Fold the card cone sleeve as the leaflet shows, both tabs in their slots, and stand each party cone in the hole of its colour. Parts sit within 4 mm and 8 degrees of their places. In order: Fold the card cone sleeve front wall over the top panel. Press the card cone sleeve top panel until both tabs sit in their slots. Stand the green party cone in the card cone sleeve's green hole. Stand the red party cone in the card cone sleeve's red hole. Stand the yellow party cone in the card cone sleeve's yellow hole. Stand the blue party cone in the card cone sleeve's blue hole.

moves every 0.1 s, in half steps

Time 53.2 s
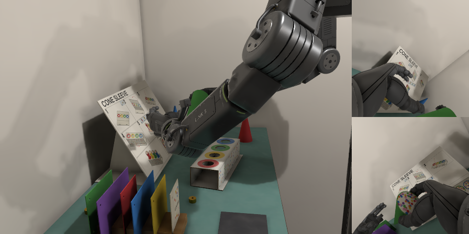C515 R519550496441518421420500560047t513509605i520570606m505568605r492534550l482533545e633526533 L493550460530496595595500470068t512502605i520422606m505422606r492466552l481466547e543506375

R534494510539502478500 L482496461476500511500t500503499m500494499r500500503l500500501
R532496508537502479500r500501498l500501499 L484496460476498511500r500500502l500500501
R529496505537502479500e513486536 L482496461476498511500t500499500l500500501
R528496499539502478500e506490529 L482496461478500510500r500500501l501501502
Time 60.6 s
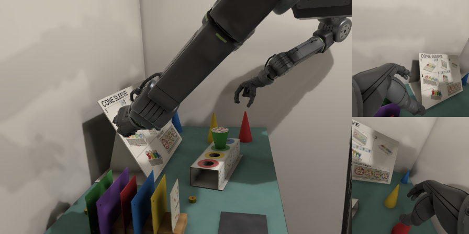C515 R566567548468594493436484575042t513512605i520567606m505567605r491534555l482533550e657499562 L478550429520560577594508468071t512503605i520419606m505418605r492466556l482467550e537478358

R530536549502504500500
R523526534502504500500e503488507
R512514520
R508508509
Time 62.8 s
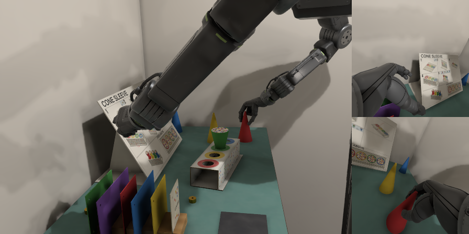C515 R570588555468595495437483576022t513522605i520557606m505557606r491534555l482533550e656505556 L478550429520560577594508468071t512503605i520419606m505418605r492466556l482467550e537478358

Ri500499500m500499500
R502502500t500506499i499498499m500498499r500500499l500500499 L502498502
R502490500498500500500t500511497i499497498m500497498r500500497l501500498 L505496507504500499500
R502474500494500503500t501512497i499495499m500495498 L509496517507500497500
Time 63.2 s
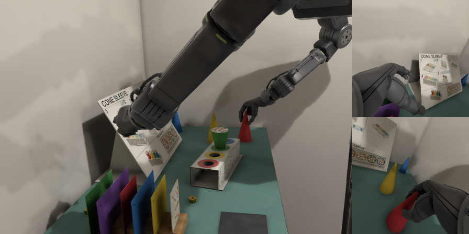C515 R570587555468595494437484576021t513523604i520557605m505557605r491534554l482533549e656505557 L478550430521559578594509468071t512503605i520419606m505418605r492466556l482467550e537478358

R498452498487498508500i499495499l501500498 L516494530513500493500
R491434494482494514500t501511497i499494499m500494498r500500498l501500498 L522492541519500492500
R479424488475492519500r500500498e508454541 L525492546523500492500
R470424479470490522500r500500498l500500498e503458538 L527492548522500490500
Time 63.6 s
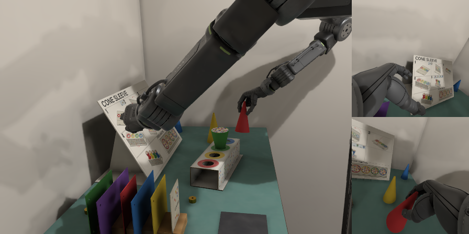C515 R567575553460590482436487576020t513523604i520556605m505556605r492534551l483533547e659498562 L482548437523549584595507469071t512503605i520419606m505418605r492466556l482467550e538482359

R463426474464490525500e502466530 L527492548522500490500
R460428471462490525500r500500498l500500498e502474520 L526494550522500490500
R460428471462490527500e503482514 L525492548524500489500
R458432471464490527500e503492504 L526492550524500489500
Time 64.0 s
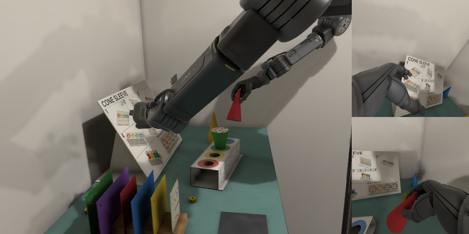C515 R559561547449576460433494574020t513523604i520556605m505556605r492534550l482533545e659493567 L486547447526534590595505470071t512503605i520419606m505418605r492466556l482467550e539487362

R458446469462490527500r500501498l500501499 L528492550524500489500
R455460466462490527500 L528494550522500490500
R453478466462490527500 L528496552522500490500
R451488465464490527500 L531500555522500490500
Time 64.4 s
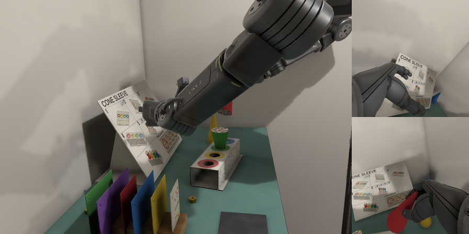C515 R550554540441555441429499570020t513523604i520556605m505556605r492534548l482534544e659498563 L491545456528519594596503471071t512503605i520419606m505418605r492466556l482467550e541494365

R451494465464490525500r500501499l500501499 L532506559522500490500
R451494465464490525500 L532510563522500490500
R450496463462490525500 L533510565522500490500
R450496463462490527500 L533510565522500490500
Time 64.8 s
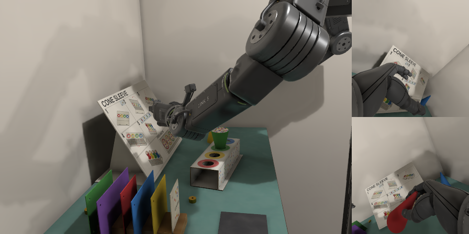C515 R540553533438529427424503565020t513523604i520556605m505556605r492535547l482535543e654510551 L497547468529504596596501471071t512503605i520419606m505418605r492466556l482467550e544503372

R448496463464490527500 L535512565522500490500
R448496463464490527500 L535512565522500490500
R450496461464488525500 L535512565523500492500
R450496461464490525500e431544448 L533510565523500492500
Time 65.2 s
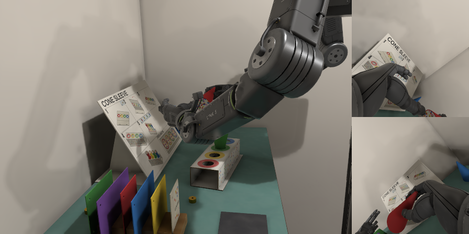C515 R531551526441501419419504559020t513523604i520556605m505556605r492535547l482535543e644520541 L503548480529488595596499471071t512503605i520419606m505418605r492466556l482467550e547512381

R450494463464490525500e425540449 L533510565521500490500
R451496465466490525500e424534451 L532510561521500490500
R460496471471492520500 L527506548517500493500
R473498477480494514500 L518504533511500496500
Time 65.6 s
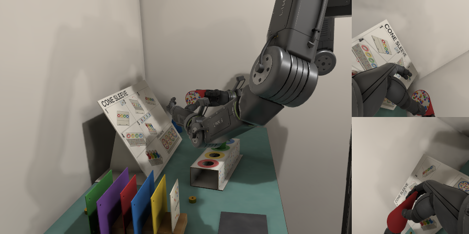C515 R522550520447477418416504553020t513523604i520556605m505556605r492535547l482535543e630527532 L508550490528475593596497471071t512503605i520419606m505418605r492466556l482467550e550519391

R487498486 L512500518506500497500
R495498493494498503500
L504498501502500500500
hold
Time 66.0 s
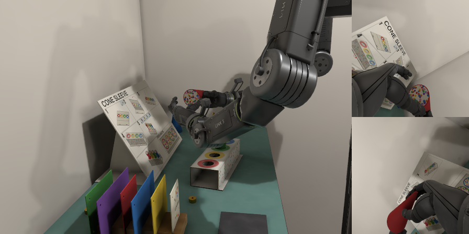C515 R521550519449472419415504552020t513523604i520556605m505556605r492535547l482535543e627528530 L509550491527472592596497471071t512503605i520419606m505418605r492466556l482467550e550521394

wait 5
L502500498
hold
hold
hold
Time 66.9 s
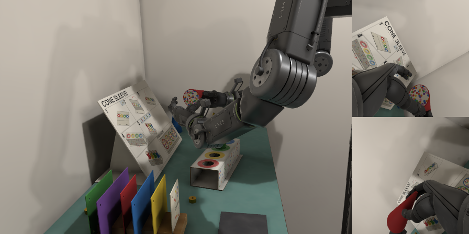C515 R521550519449472419415504552020t513523604i520556605m505556605r492535547l482535543e627528530 L509550491527472592596497471071t512503605i520419606m505418605r492466556l482467550e550521394

L506498511500496500500m500501500
L512498522500494500500t500495501i500502500m500504500r500500499l500500499
L521500537500492500500t500499500i500501500m500502501r500501500l500500499
L525500544500492500500t500498500m500502500r500500499
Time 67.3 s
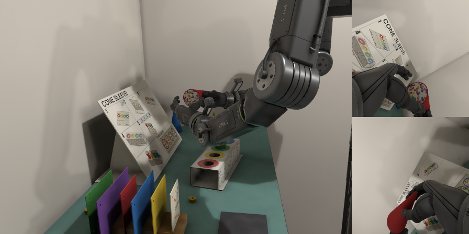C515 R521550519449472419415504552020t513523604i520556605m505556605r492535547l482535543e627528531 L511550496524472593597497474067t512501605i520420606m505421605r492467555l482467549e553522396

L522500541500494500500t500494500i500502500m500503500r500500499l500500499
L516500530t500498500i500504500m500505500r500499500l500500501
L509500515t500498499m500505500r500500501
L505500505t500499499i500504500m500505500
